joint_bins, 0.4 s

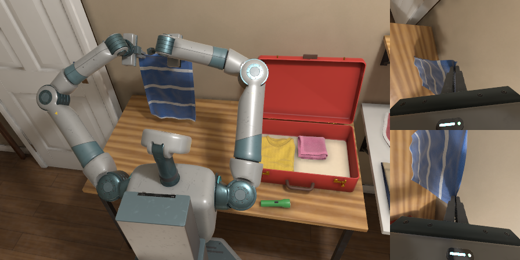R joints 127 8 -81 87 79 -99 -10, 649 44 1226, 74 -4 -68, 67 -4 74, 3. L joints 131 44 -88 102 86 -87 144, 660 241 1227, 74 -4 -67, 67 -5 74, 4. Torso joints 523. Base. Camera -574 -287 2050, 67 18 -72, 15 -98 -11

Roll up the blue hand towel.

128 128 128 128 128 128 128 10 128 128 128 128 128 128 128 11 128 128 128 128
